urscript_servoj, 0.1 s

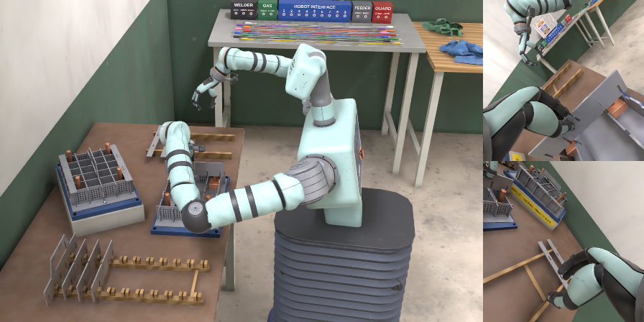R joints 55 86 -21 111 112 -85 42, 520 -312 170, 0 0 -100, 92 40 0, 31, tips 13 17 104, 18 61 105, 3 61 105. L joints 77 42 -41 101 117 -88 11, 490 6 122, -4 -9 -100, -12 99 -8, 0, tips 12 -33 105, 18 -45 106, 3 -45 106. Torso joints 180. Base. Camera 18 1536 1105, 17 -84 -52, -98 -20 0
servoj([0.9626, 1.5043, -0.3685, 1.9418, 1.9613, -1.4908, 0.7330]) # right
rq_move(156) # right
set_thumb([0.013, 0.017, 0.104]) # right
set_index([0.018, 0.061, 0.105]) # right
set_middle([0.003, 0.061, 0.105]) # right
servoj([1.3402, 0.7284, -0.7214, 1.7569, 2.0497, -1.5378, 0.2001]) # left
rq_move(255) # left
set_thumb([0.012, -0.033, 0.105]) # left
set_index([0.018, -0.045, 0.106]) # left
set_middle([0.003, -0.045, 0.106]) # left
set_torso([0.180])
set_base([0.000, 0.000, 0.0000])

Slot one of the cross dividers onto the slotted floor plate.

servoj([1.3328, 0.7272, -0.7161, 1.7579, 2.0485, -1.5331, 0.1894]) # left
set_thumb([0.012, -0.041, 0.102]) # left
set_index([0.017, -0.041, 0.104]) # left
set_middle([0.003, -0.043, 0.105]) # left
set_base([0.000, 0.000, -0.0001])
